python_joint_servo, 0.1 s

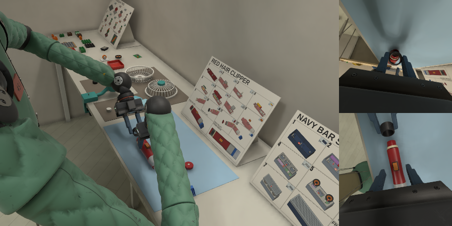R joints 37 21 -65 117 -130 88 -15, 531 134 66, -2 37 -93, 100 4 0, 56. L joints 22 70 -53 121 -84 46 121, 527 257 47, 2 -71 -71, 100 4 0, 35. Torso joints 758. Camera 189 -716 785, 38 75 -54, 90 -43 3
right.servo_j([0.640, 0.369, -1.133, 2.046, -2.261, 1.541, -0.263])
right.gripper.move(0.056)
left.servo_j([0.383, 1.213, -0.921, 2.119, -1.466, 0.809, 2.108])
left.gripper.move(0.035)
torso.move(0.758)

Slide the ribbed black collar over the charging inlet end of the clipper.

right.servo_j([0.639, 0.368, -1.134, 2.048, -2.263, 1.541, -0.262])
left.servo_j([0.369, 1.191, -0.934, 2.094, -1.486, 0.794, 2.093])
left.gripper.move(0.026)
